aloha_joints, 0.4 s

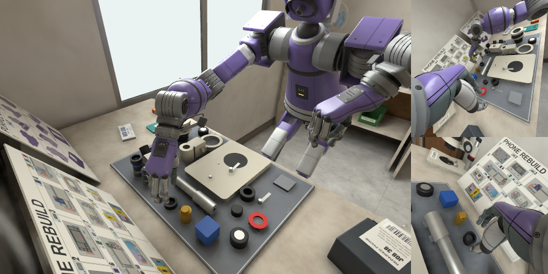R joints 97 6 -44 54 43 -68 0, 711 -15 67, 0 0 -100, 86 50 0, 51, tips 15 14 125, 24 80 126, 6 80 125, -10 40 66. L joints 93 76 -39 124 94 -76 6, 446 240 216, 0 0 -100, -76 65 0, 12, tips 15 -28 125, 15 -66 126, 7 -44 74, -10 -40 66. Torso joints 341. Base. Camera 932 361 514, -58 -60 -55, -72 69 -1
[1.627, 1.328, -0.683, 2.168, 1.632, -1.321, 0.102, 0.12, 0.015, -0.028, 0.125, 0.015, -0.066, 0.126, 0.007, -0.044, 0.074, -0.010, -0.040, 0.066, 1.696, 0.109, -0.762, 0.938, 0.743, -1.181, 0.002, 0.53, 0.015, 0.014, 0.125, 0.024, 0.080, 0.126, 0.006, 0.080, 0.125, -0.010, 0.040, 0.066, 0.341, 0.000, 0.000, 0.000]

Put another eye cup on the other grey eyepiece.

[1.627, 1.328, -0.683, 2.168, 1.632, -1.321, 0.103, 0.12, 0.016, -0.028, 0.125, 0.015, -0.066, 0.126, 0.007, -0.044, 0.073, -0.010, -0.040, 0.066, 1.668, 0.114, -0.804, 0.907, 0.759, -1.110, -0.002, 0.53, 0.015, 0.014, 0.125, 0.024, 0.080, 0.126, 0.006, 0.080, 0.125, -0.010, 0.040, 0.066, 0.341, 0.000, 0.000, 0.000]
